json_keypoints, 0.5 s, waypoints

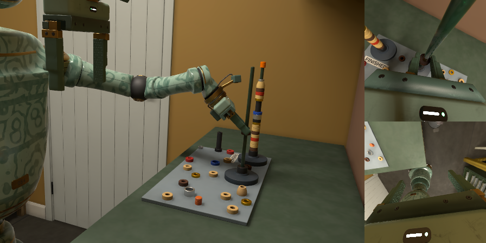R 461 -192 360, 0 0 -100, 0 -100 0, 110. L 689 345 176, 72 12 -68, 17 -99 0, 26. Base. Camera 764 -660 428, -26 94 -24, 96 28 6
{"right": {"points": [460.7, -192.0, 480.2, 460.7, -126.9, 360.3, 460.7, -256.9, 360.2]}, "left": {"points": [602.3, 330.2, 257.6, 692.7, 322.0, 175.8, 684.8, 367.7, 175.7]}, "base": [0.0, 0.0, 0.000]}

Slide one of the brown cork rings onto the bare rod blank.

{"right": {"points": [461.8, -191.6, 479.8, 461.7, -126.6, 359.8, 461.8, -256.6, 359.8]}, "left": {"points": [604.1, 330.7, 156.4, 692.8, 326.9, 73.6, 686.6, 363.1, 73.5]}, "base": [-0.1, -0.1, 0.000]}
